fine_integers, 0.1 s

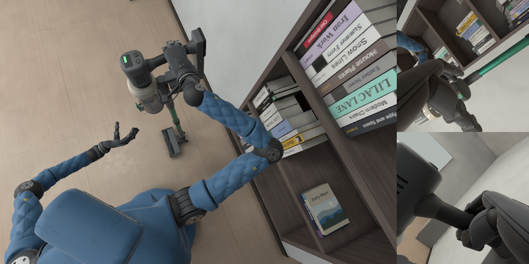R 618 -364 1155, 70 -6 -72, 72 6 69, 1, tips 16 36 120, 24 54 123, 6 53 121, -13 54 119. L 579 -92 735, 74 -65 17, 67 71 -20, 96, tips 17 13 122, 29 -106 123, 6 -107 125, -18 -107 121. Camera 150 -235 1776, 25 -19 -95, -37 -93 8
61822,-36419,115541,17108,17809,6365,145,1591,3557,12047,2420,5447,12293,560,5256,12071,-1320,5365,11898,57860,-9163,73459,3687,13908,-7650,9600,1686,1270,12193,2906,-10597,12349,560,-10689,12459,-1802,-10734,12112

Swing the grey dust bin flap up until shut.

61721,-41047,115107,17368,17817,6662,0,2059,5740,11147,2315,3701,11515,560,5249,12073,-1331,5302,11877,57286,-7674,73115,3703,13885,-7664,9600,1683,1261,12197,2905,-10594,12350,560,-10686,12460,-1819,-10757,12074
